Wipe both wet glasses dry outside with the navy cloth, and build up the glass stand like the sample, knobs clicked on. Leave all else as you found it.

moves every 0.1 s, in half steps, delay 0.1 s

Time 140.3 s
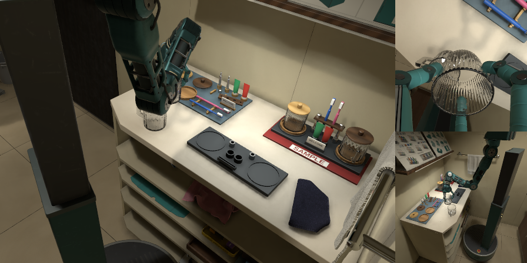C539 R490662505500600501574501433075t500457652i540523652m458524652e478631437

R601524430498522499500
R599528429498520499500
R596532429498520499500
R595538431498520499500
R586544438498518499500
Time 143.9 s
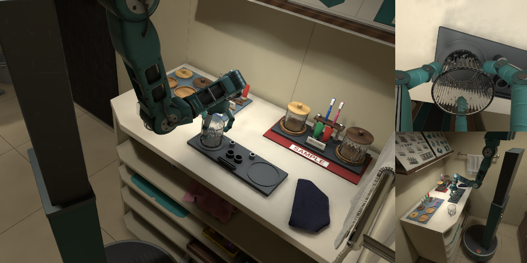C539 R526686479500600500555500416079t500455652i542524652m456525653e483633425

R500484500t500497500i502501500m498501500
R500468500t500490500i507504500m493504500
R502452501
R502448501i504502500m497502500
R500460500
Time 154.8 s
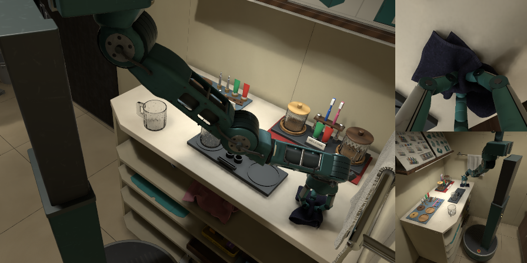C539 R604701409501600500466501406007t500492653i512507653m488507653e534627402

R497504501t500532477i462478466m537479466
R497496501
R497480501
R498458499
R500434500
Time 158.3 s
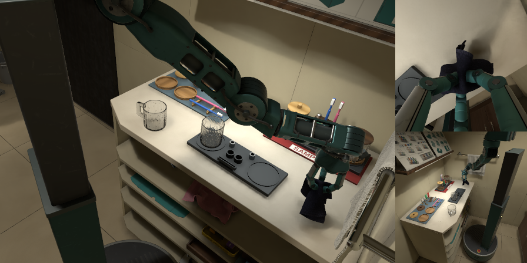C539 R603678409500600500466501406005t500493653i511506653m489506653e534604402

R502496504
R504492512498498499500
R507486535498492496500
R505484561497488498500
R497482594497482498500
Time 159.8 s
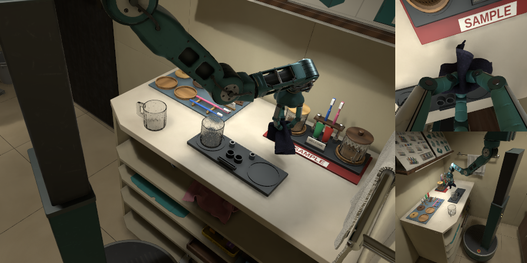C539 R582671476505600492513491401005t500492653i511506652m489506653e521613437

R409494593496478500500
R403496584496476500500
R399496579496476500500
R394496572496478500500
R389496564496478500500
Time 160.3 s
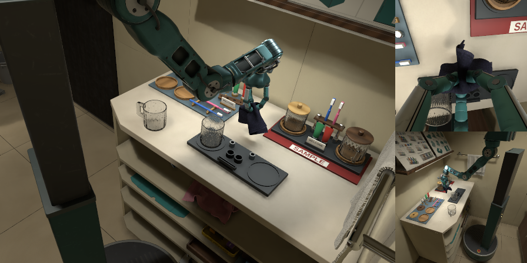C539 R557669498508599488532486406005t500492653i511506652m489506653e507619446

R384498554494478499500
R379498546494478499500
R374500534494478499500
R372502526494476499500
R373506513493478500500
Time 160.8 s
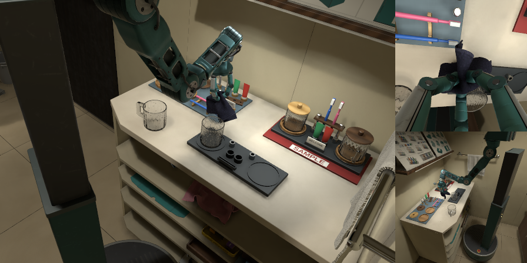C539 R525669509513598485550480416005t500492653i511506652m489506653e491625449

R378510501493480500500
R402520488493484500500
R433532483495488501500
R468534488496494502500
R489530496
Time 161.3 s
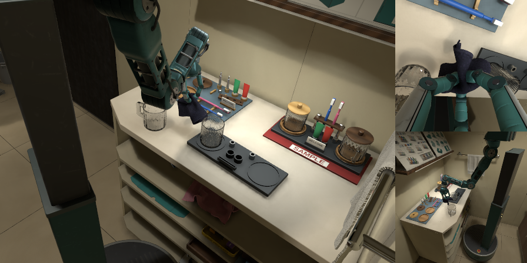C539 R503674507515597482560476424005t500492653i511506652m489506653e481629446

R500520500
R502512501
hold
R500502500
hold
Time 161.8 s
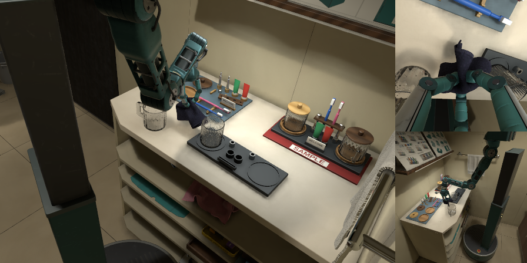C539 R503678507515597481560476424005t500492653i511506652m489506653e480630445

hold
hold
hold
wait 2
R510498506
R526498515500502500500
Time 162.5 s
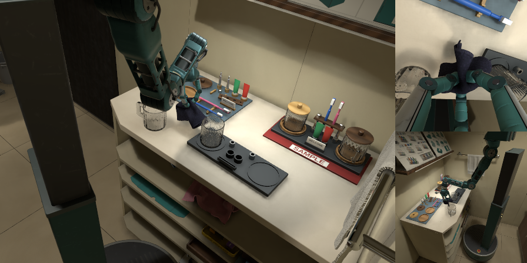C539 R504678508514597481560476424005t500492653i511506652m489506653e481629445

R548500524503512499500
R567500529507524500500
R579500520511538502500
R579500508513548501500
R572502497513556501500
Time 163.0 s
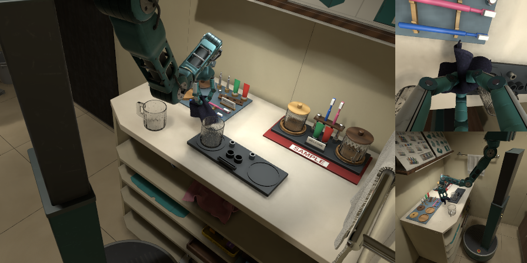C539 R520678513509598485539482410005t500492653i511506652m489506653e488626449

R561504488513560501500
R552506480513560501500
R543508475512560503500
R539510470510562503500
R535514465504562505500
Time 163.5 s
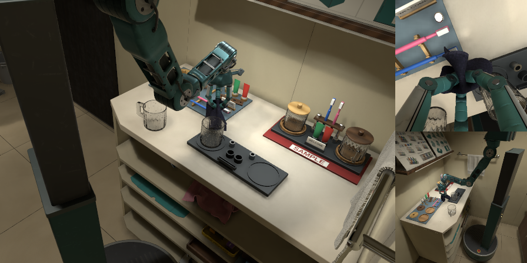C539 R533680508500600493486493401005t500492653i511506652m489506652e490628443

R527514458497554505500m535480467
R520512451490544505500
R508508451487532506500
R499504455490524505500
R492502463493514503500
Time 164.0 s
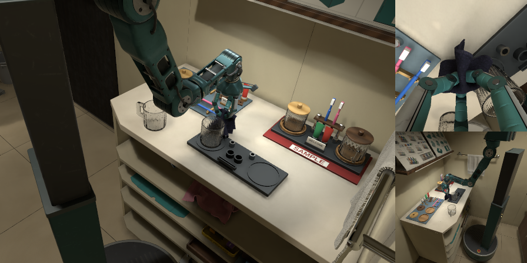C539 R537683497492599488453486413005t500492653i511506652m489506652e490629439

R489502472495508501500
R490500482
R495500490
hold
R498500499500502500500
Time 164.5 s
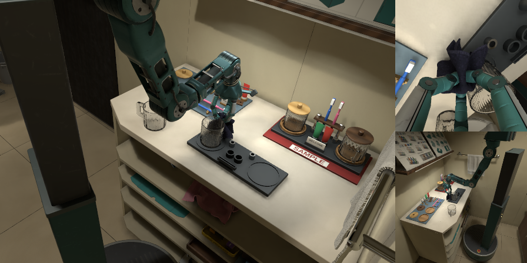C539 R535683491490599486449483416005t500492653i511506652m489506652e488631436

hold
hold
hold
R493500503498494499500
R486500508498488499500
R479500511498480499500
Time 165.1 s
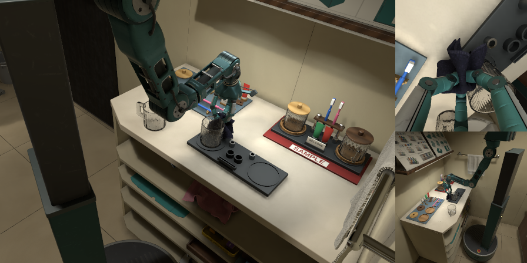C539 R534683492491598485450483415005t500492653i511506652m489506652e487631436

R477500512500474500500
R476500509500470500500
R475500506500470500500
R472500504500464500500
R469500500500458500500
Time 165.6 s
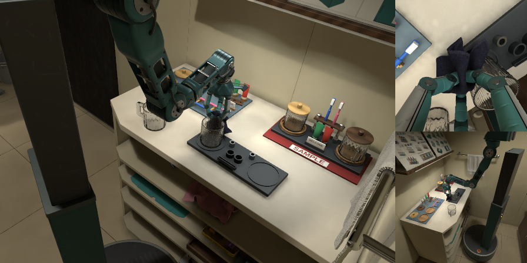C539 R528683494495598483473482405005t500492653i511506652m489506652e485632436

R469500498500452500500
R468500495499446502500
R469500493497444501500
R469500489497444501500
R472500485496444500500
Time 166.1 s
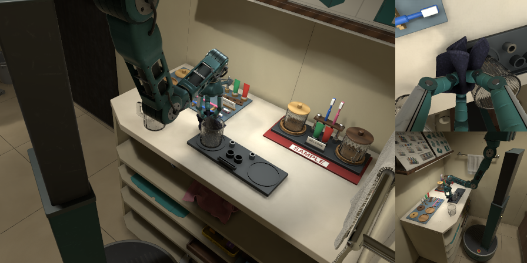C539 R520683493504598482518481403005t500492653i511506652m489506652e482633434

R474500485494444499500
R475500483490444497500
R477500479488444493500
R478500478487444490500
R482502475487444490500
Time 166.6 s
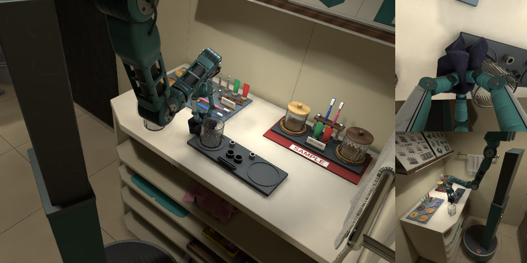C539 R514683489518596480562473426005t500492653i510506652m490506652e479634432

R485500475488446488500
R487500471488446486500
R490500470491446483500
R492502470491444483500
R495500469493444484500m535480468
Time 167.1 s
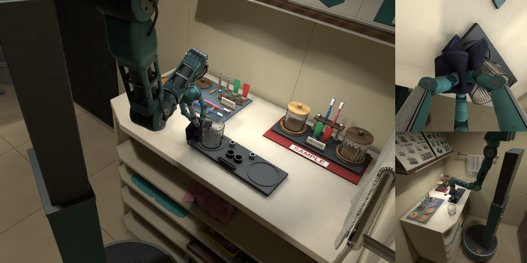C539 R511683482539591485584458466004t500492653i511506652m490506652e473636426

R498500468496446484500
R501502468498446485500
R505502468499444486500
R509500470501444487500
R511500469501444487500
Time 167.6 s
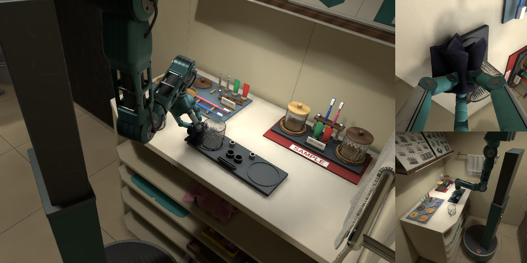C539 R512683474554584507584446510004t500492653i510506652m490506652e467637412

R516500470502442489500
R519500472503442490500
R522500476504442493500
R524500479503442495500
R527500481499442497500
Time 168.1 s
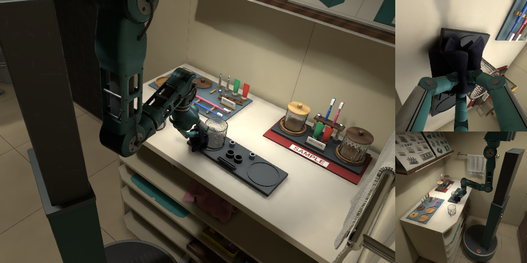C539 R515683468550580534566439544004t500492653i510506652m490506652e460636403

R529502483499442497500
R529502487498442499500
R531500491497442501500
R532498494493442503500
R534500495492442502500
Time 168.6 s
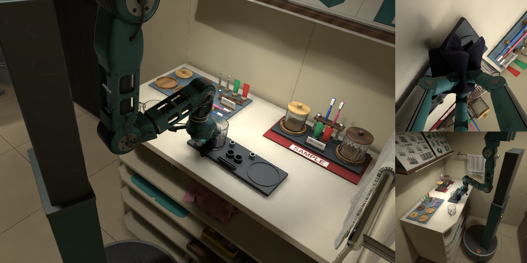C539 R523683464525579555532439573004t500492653i510506652m490506652e462637409

R533500499490442501500
R533500503488444500500
R532498510487444499500
R531498511485444498500
R529500513483444497500
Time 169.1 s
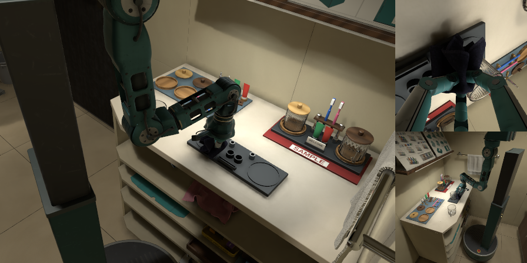C539 R531683464496585553492447585004t500492653i510506652m490506652e477636418

R527500516483444497500
R525498520484444492500
R523498521485444491500
R519500523485446491500
R518500525486446489500
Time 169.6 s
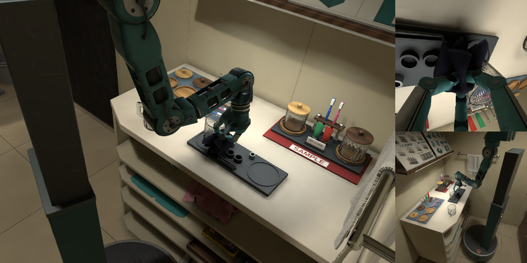C539 R537683468478592532448461576004t500492653i510506652m490506652e487633427

R516500528487446487500t500532477
R513498529488444486500
R510500530490444485500
R508500530494444487500
R503500530497444489500
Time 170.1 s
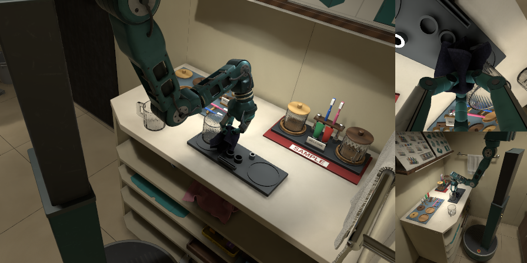C539 R541683475479597511414476544004t500492653i510506652m490506652e489631433

R502498532499444490500
R499500532500444493500
R498500531500444496500
R493500531499442497500
R490500529501442498500
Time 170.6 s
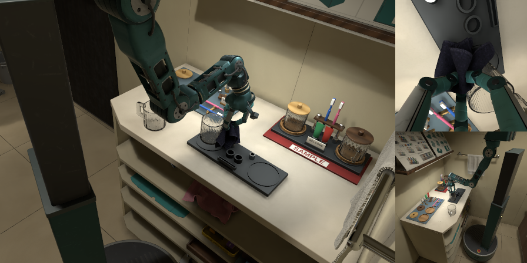C539 R541683482482598499402482496004t500492653i510506652m490506652e489631435

R485500528500444500500
R485500526500446500500
R483500525500448500500
R480500521500452500500
R480500518500464500500
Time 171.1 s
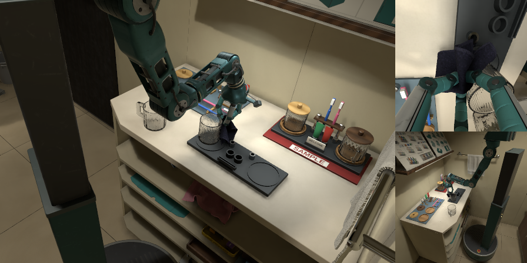C539 R538683489486598490415483450004t500492653i510506652m490506652e488631437

R480500514499476497500
R478500513498486496500
R477500512496494495500
R478498510496498495500
R481500508498498496500
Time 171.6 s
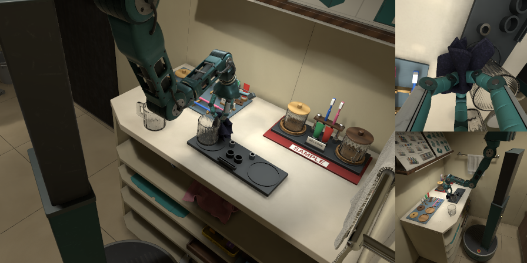C539 R532683493490599486424484438004t500492653i510506652m490506651e485631437

R491500504
R497500501
hold
hold
R500500500498500499500
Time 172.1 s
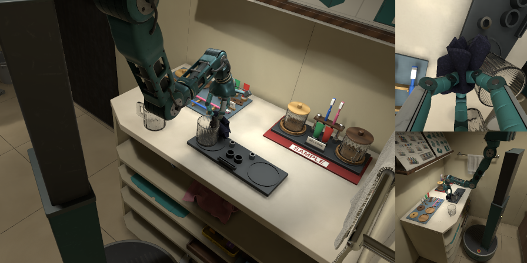C539 R531683494492599485424484437004t500492653i510506652m490506651e484631437

R500502500
R499510502
R499520502t500531478i465480469m533481471
R501530503t500526483i471483477m527484478
R501538505t500520488i478487484m521488485
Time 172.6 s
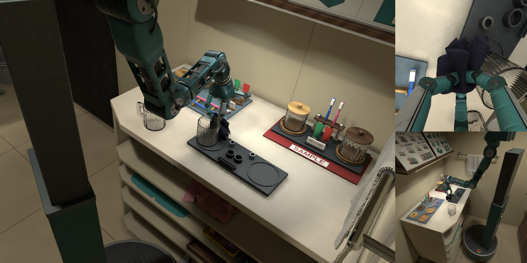C539 R531687494492598484424484437004t500492653i510506652m490506652e484631438

R503542507i478487485m520488486
R504536505t500523486i474485481m524486483
R507512500502500501500t500525484i472484478m526485480
R512494491503500502500t500526483i470483476m528484478
R521492477504502505500t500528481i469482474m530483476
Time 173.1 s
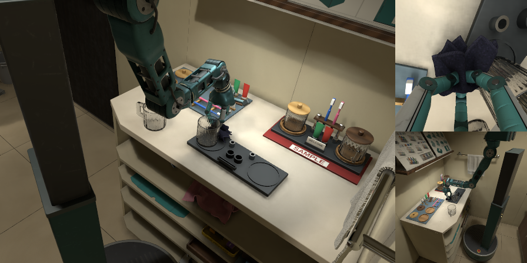C539 R532693495491598485424484437004t500492653i510506652m490506652e485631439

R525498466504502505500i468482473m530482475
R529500464502502504500t500529480i468481472m531482474
R528500465502508504500i467481471m531482473
R522500467502520504500t500530479m532482473
R517500468503536502500t500532477i464479467m534480469
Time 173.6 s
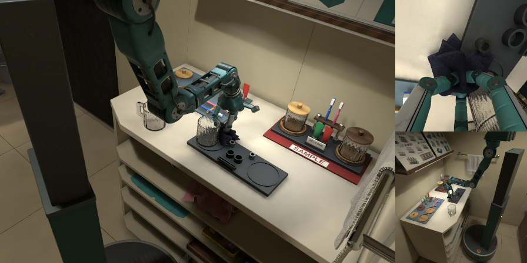C539 R539692486486598489420483443004t500492653i510506652m490506652e487632434

R511500469502548501500
R509500470500554500500
R506500471500558500500
R501500471500558500500
R497500470499558502500
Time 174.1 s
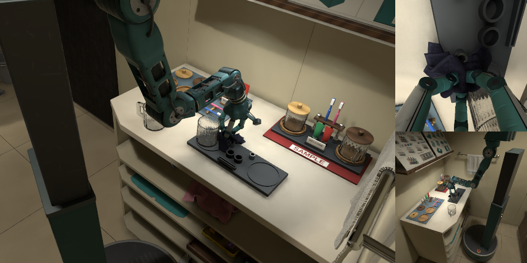C539 R541692478483598498403483486004t500492653i510506652m490506651e486633431

R494500471499558502500
R493500473499558502500
R489500472501558503500
R486500473501558505500
R485500475502558508500
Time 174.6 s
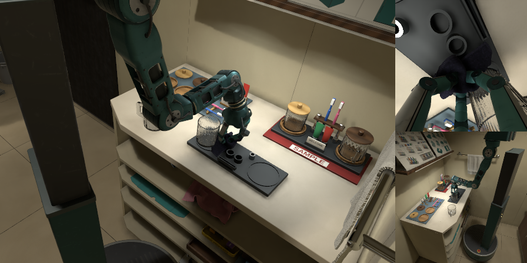C539 R538692471482598508409480537004t500492653i510506652m490506651e484634428

R483500478504556509500
R480502479505556508500
R476502481507556509500
R475500483510556511500
R474500485511556509500
